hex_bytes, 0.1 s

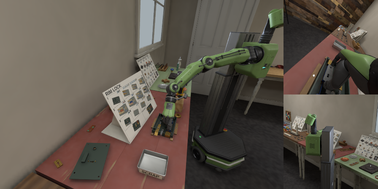R 182 516 618, 2 100 -6, -34 -5 -94, 36, tips 15 11 124, 15 81 125, 7 45 63, -10 42 56. Base. Camera 550, 2 45 89, 100 -3 0

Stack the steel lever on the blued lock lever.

8008008007FB7F37FDC76800800800800800800800800800800800800800800800
